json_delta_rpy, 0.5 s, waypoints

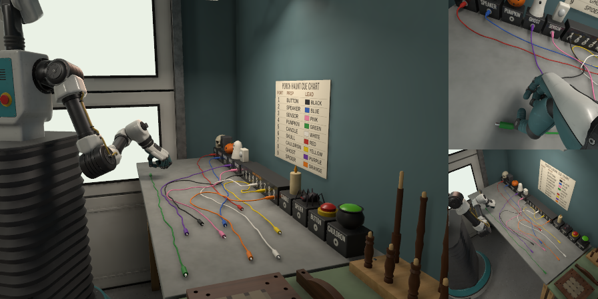R 363 -372 37, 25 23 -94, 30 -94 -15, 10, tips 17 29 106, 18 65 107, 6 44 74, -10 40 66, -22 39 60. Base. Camera -1051 -1019 419, 95 23 -19, 23 -97 -2

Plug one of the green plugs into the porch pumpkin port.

{"arm": {"position": {"x": -16.0, "y": 51.1, "z": -7.4}, "rotation": {"roll": -9.2, "pitch": 1.4, "yaw": 21.3}, "grip": 0.11, "thumb": {"thumb_x": 0.1, "thumb_y": -0.5, "thumb_z": 0.4}, "index": {"index_x": 0.0, "index_y": 0.5, "index_z": 0.4}, "middle": {"middle_x": 0.2, "middle_y": 0.2, "middle_z": 0.2}, "ring": {"ring_x": -0.1, "ring_y": 0.0, "ring_z": 0.1}, "little": {"little_x": 0.4, "little_y": 0.1, "little_z": -0.6}}, "base": {"forward": 0.0, "left": -0.1, "turn_left": 0.0}}
